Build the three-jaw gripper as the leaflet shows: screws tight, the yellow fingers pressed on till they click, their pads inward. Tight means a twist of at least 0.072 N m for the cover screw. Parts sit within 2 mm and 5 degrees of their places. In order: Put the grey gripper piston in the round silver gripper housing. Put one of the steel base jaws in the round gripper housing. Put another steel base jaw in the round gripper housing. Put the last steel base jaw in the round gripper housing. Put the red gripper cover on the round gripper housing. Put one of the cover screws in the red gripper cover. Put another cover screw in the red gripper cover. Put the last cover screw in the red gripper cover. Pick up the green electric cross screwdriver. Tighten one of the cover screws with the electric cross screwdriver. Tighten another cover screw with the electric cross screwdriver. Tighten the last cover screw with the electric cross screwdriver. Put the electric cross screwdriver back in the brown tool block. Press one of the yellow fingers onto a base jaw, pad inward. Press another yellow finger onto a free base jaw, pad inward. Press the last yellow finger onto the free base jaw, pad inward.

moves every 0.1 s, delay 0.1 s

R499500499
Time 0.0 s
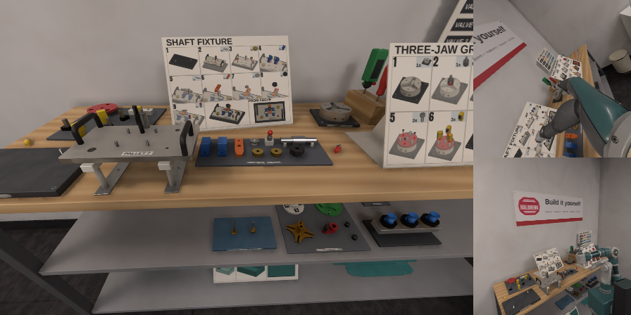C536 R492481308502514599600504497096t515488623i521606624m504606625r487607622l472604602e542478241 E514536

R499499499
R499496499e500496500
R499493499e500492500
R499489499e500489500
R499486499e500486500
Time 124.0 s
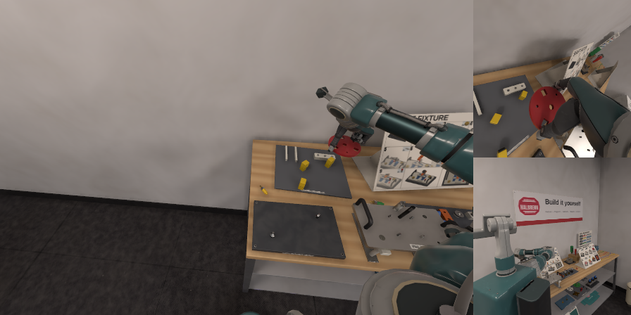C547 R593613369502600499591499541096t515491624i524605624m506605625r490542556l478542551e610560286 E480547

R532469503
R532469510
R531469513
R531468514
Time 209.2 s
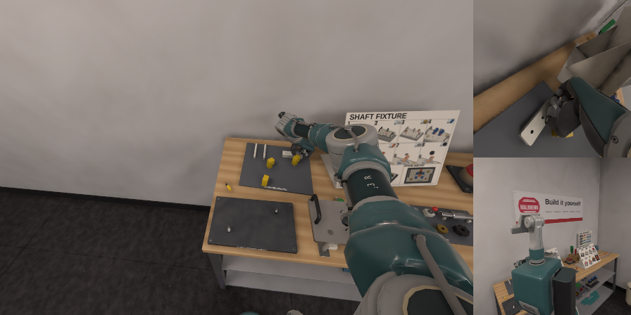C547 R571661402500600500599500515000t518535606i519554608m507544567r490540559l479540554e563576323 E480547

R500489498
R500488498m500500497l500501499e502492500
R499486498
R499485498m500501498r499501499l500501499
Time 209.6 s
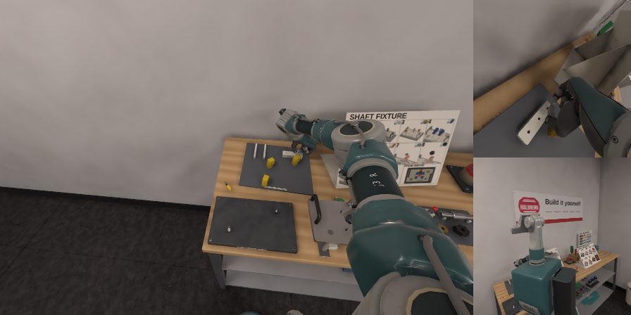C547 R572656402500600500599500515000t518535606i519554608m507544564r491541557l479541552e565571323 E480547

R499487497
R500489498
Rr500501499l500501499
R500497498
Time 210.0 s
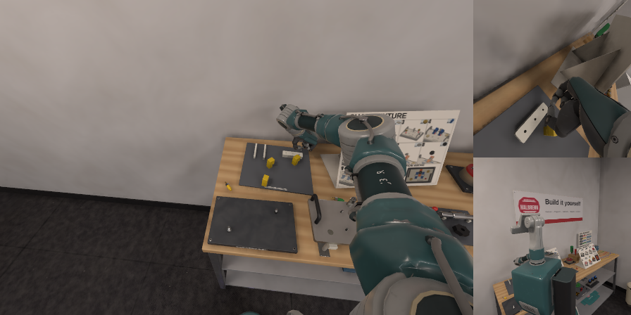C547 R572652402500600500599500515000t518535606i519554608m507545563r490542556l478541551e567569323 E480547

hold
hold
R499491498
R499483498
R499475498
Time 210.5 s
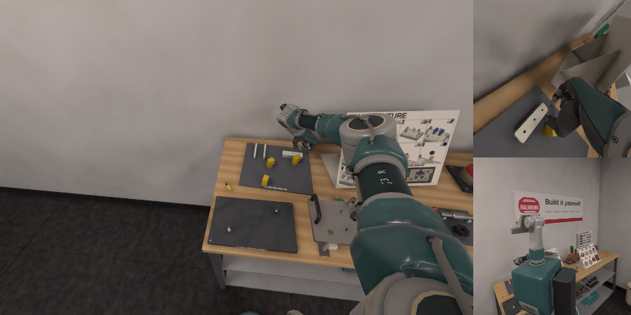C547 R572650401500600500599500515000t518535606i519554608m507545563r490543556l478542551e569567323 E480547

R499471498
R499462498e508481498
R499456498e508479498
R499453498e508478497
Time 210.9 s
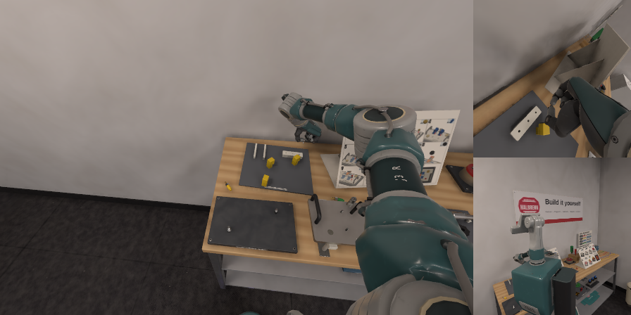C547 R572639401500600500599500515000t518535606i519554608m507545563r490543556l478542551e572562322 E480547

R499454497
R499454497
R499453498
R499453498
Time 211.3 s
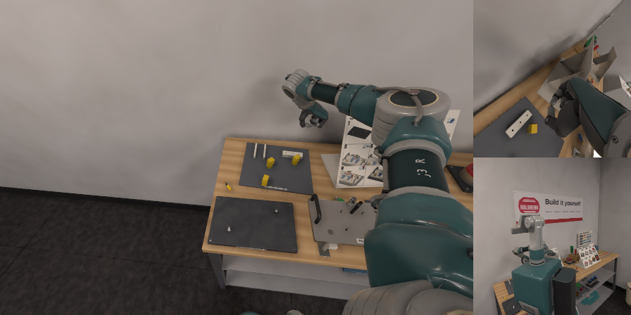C547 R571619401500600500599500515000t518535606i519554608m507545563r490543556l478542551e576553320 E480547

R500454497e501481497
R506455495
R513458493
R524467488
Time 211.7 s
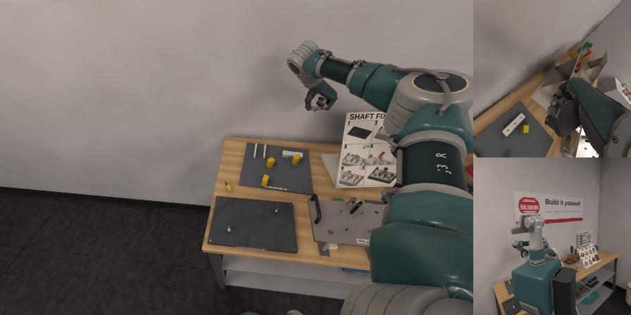C547 R572600401500600500599500515000t518535606i519554608m507545563r490543556l478542551e578545318 E480547

R533475485
R539481482
R539483482
R539484482
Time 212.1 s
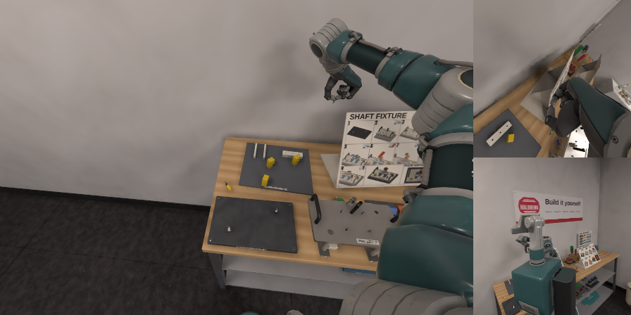C547 R585588396500600500599500515000t518535606i519554608m507545563r490543556l478542551e587542311 E480547

R538484482e520498482
R539483482
R538483482
R537485483
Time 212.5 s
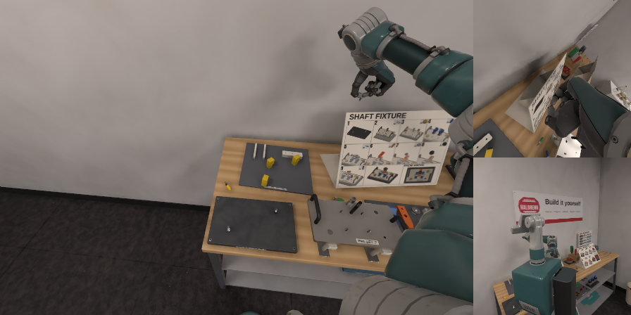C547 R602582389500600500599500515000t518535606i519554608m507545563r490543556l478542551e597541303 E480547

R534486485
R527488487
R519491490
R510495494
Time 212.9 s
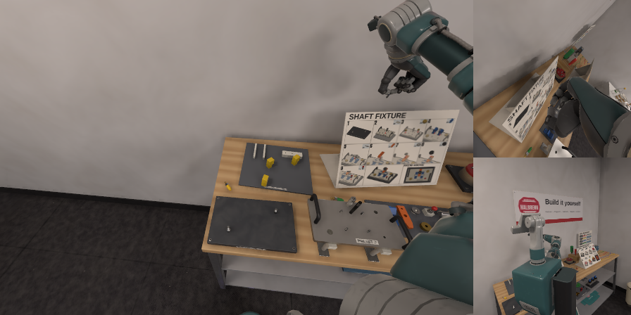C547 R617576383500600500599500515000t518535606i519554608m507545563r490543556l478542551e603543296 E480547

R503498497
hold
hold
hold
B499498500
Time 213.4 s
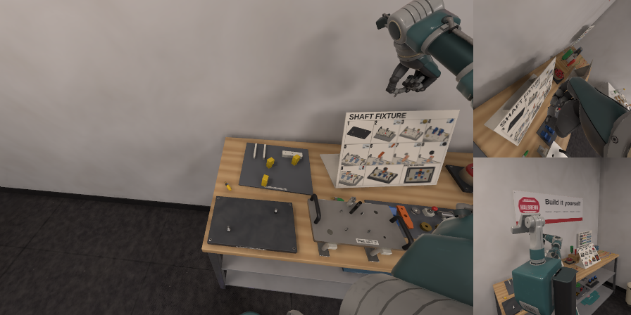C547 R619575382500600500599500515000t518535606i519554608m507545563r490543556l478542551e603543296 E480547

B497495500
B496490500
R500500497501500500500 B494486500
R500500498 B492483500
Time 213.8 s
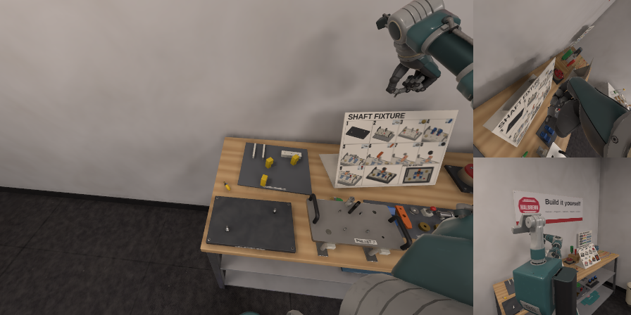C547 R620575382501600500599499515000t518535606i519554608m507545563r490543556l478542551e604543296 E480547

B490480500
B489476500
B487472500
B486469500
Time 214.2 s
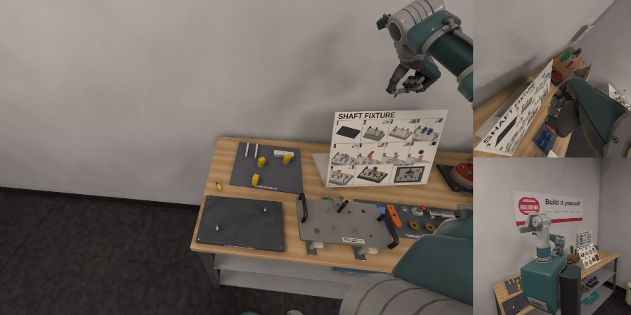C547 R620575382501600501599499515000t518535606i519554608m507545563r490543556l478542551e606544295 E480547

B485467500
B484464500
B482462500
B481459499
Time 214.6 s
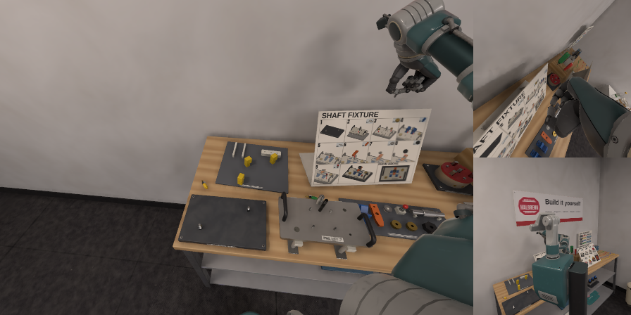C547 R620575382500600501599499515000t518535606i519554608m507545563r490543556l478542551e604544295 E480547

B480458499
B479456500
B479454500
Rt499505498 B479453500
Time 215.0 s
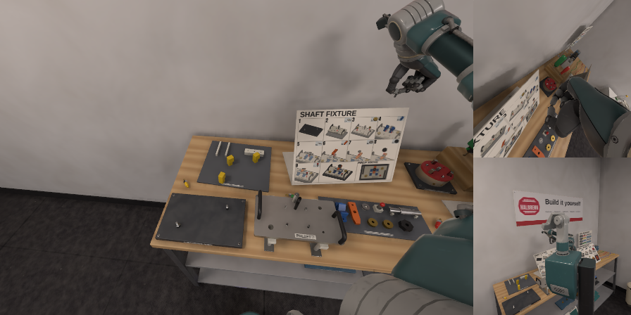C547 R620575382500600501599499515000t518535606i519554608m507545563r490543556l478542551e604544295 E480547

B478453500
B478453500
B478452500
B478452500
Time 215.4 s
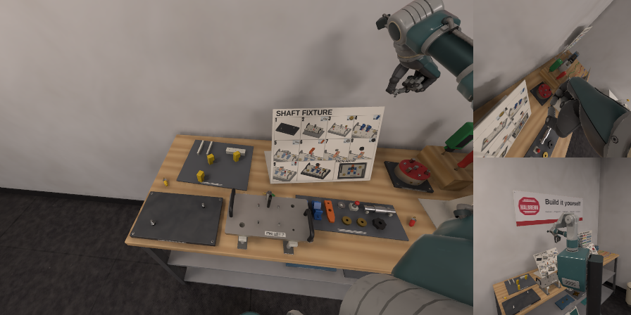C547 R619575382500600501599499515000t517535606i519554608m507545563r490543556l478542551e603543295 E480547

B478453500
B479454500
B479455500
B480457500
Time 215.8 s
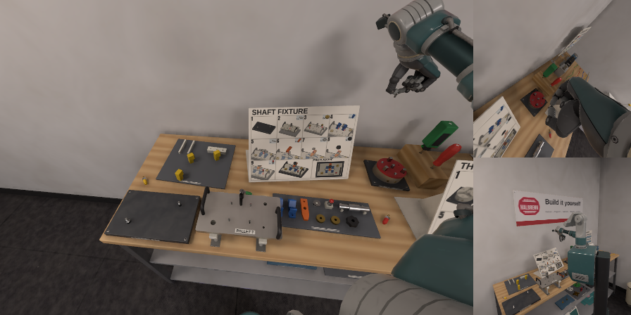C547 R619575382500600501599499515000t516535607i519554608m507545563r490543556l478542551e603543295 E480547

B481459499
B482461499
B483463500
B484465500
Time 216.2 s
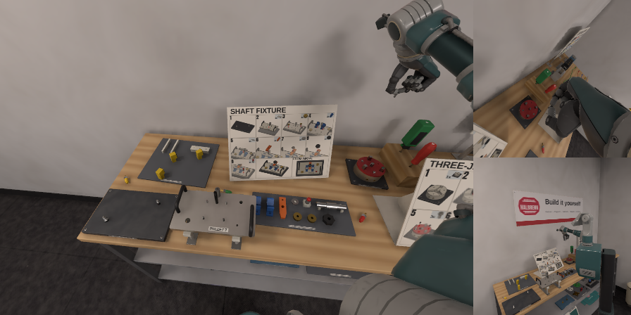C547 R619575382500600501599499515000t516535607i519554608m507545563r490543556l478542551e603543295 E480547

B485468500
B486471500
B488475500
B490478500
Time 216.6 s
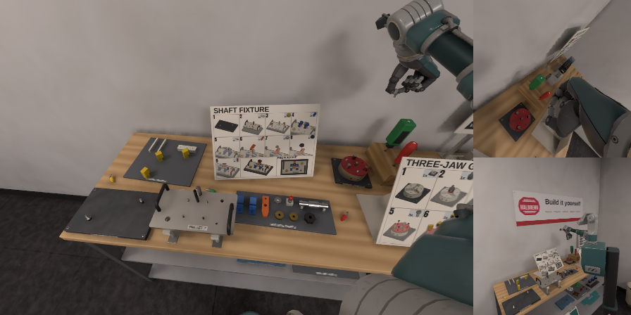C547 R619575382500600501599499515000t516535607i519554608m507545563r490543556l478542551e603543295 E480547

B492482500
B493485500
B495489500
Rt502506497 B497493500
